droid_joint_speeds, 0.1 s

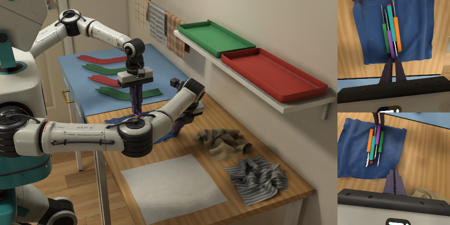R joints 89 27 -88 66 -67 73 -57, 582 -61 800, 0 50 -86, 100 4 2, 4. L joints 110 26 -110 89 -72 80 -27, 496 124 808, 0 0 -100, -100 -10 0, 10. Torso joints 197. Base. Camera 96 -1138 1554, 34 80 -50, 92 -39 0

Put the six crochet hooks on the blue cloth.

[0.00, 0.00, 0.00, 0.00, 0.00, 0.00, 0.00, 0.96, 0.01, 0.00, 0.01, -0.01, 0.01, 0.02, -0.01, 0.96, 0.000, 0.000, 0.000, 0.00]
